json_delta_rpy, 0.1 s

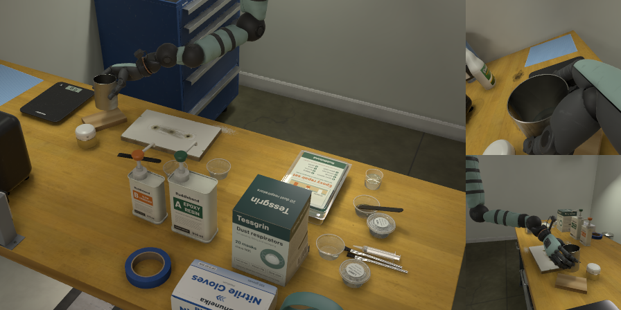R 419 -346 128, 78 -27 -56, -34 -94 -2, 62, tips 15 10 124, 24 86 126, 5 89 125, -15 89 122, -35 81 109. Base. Camera 1668 693 1093, -72 -33 -61, -43 90 1

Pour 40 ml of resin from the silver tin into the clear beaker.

{"arm": {"grip": 0.49}}
